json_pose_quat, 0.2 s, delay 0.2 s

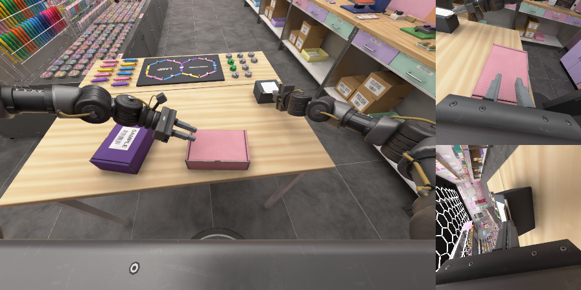R 774 -279 91, 91 11 -40, -39 -4 -92, 0. L 475 90 133, -1 -87 -50, -100 1 0, 30. Base. Head 0 54. Camera 123 0 551, 59 0 -81, 0 -100 0
{"right": {"position": [0.774, -0.279, 0.091], "rotation": [0.412, -0.625, 0.555, -0.364], "gripper": 0.000}, "left": {"position": [0.475, 0.090, 0.133], "rotation": [0.356, 0.608, -0.616, 0.351], "gripper": 0.030}, "base": [0.000, 0.000, 0.000], "head": [0.001, 0.943]}

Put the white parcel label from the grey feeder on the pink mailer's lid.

{"right": {"position": [0.763, -0.280, 0.098], "rotation": [0.409, -0.627, 0.556, -0.362], "gripper": 0.001}, "left": {"position": [0.475, 0.089, 0.132]}}
